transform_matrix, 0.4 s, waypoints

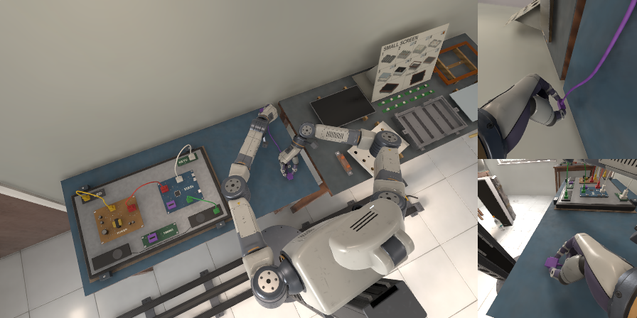R 377 -138 38, -62 11 -78, 19 98 -1, 10, tips 15 30 124, 15 65 125, 7 44 63, -10 42 57, -22 41 52. L 714 -202 45, 73 -11 -68, 10 99 -6, 11, tips 15 -28 124, 15 -63 125, 7 -45 63, -10 -41 57, -22 -41 51. Base. Camera 198 294 1166, 29 -21 -93, -49 -87 4
right matrix: -0.761 0.190 -0.620 0.377 0.154 0.982 0.112 -0.138 0.630 -0.010 -0.777 0.038; gripper: 0.010; thumb: 0.015 0.030 0.124; index: 0.015 0.065 0.125; middle: 0.007 0.044 0.063; ring: -0.010 0.042 0.057; little: -0.022 0.041 0.052
left matrix: -0.679 0.097 0.728 0.714 0.023 0.994 -0.111 -0.202 -0.734 -0.058 -0.677 0.045; gripper: 0.011; thumb: 0.015 -0.028 0.124; index: 0.015 -0.063 0.125; middle: 0.007 -0.045 0.063; ring: -0.010 -0.041 0.057; little: -0.022 -0.041 0.051
base: 0.000 0.000 0.000

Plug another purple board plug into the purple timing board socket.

right matrix: -0.868 0.224 -0.444 0.381 0.219 0.974 0.062 -0.139 0.446 -0.043 -0.894 0.096; gripper: 0.000; thumb: 0.016 0.049 0.118; index: 0.018 0.046 0.119; little: -0.022 0.042 0.051
left matrix: -0.744 -0.280 0.607 0.710 -0.416 0.904 -0.093 -0.201 -0.523 -0.322 -0.789 0.112; gripper: 0.000; thumb: 0.017 -0.048 0.118; index: 0.018 -0.045 0.118; ring: -0.011 -0.042 0.056; little: -0.022 -0.042 0.051
